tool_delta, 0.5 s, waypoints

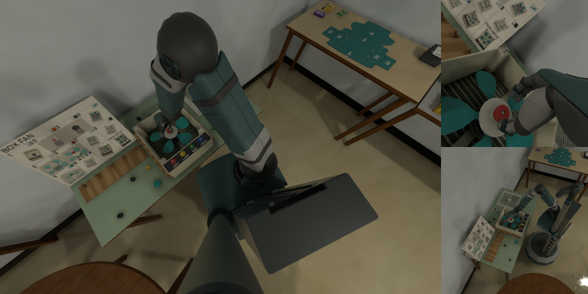R -287 696 383, 3 100 -1, -83 4 56, 46, tips 15 17 125, 24 77 125, 7 78 125. Base. Camera 1573, 0 93 36, 100 0 0

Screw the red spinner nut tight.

R501497511488465454501t500500500i500500500m500500500
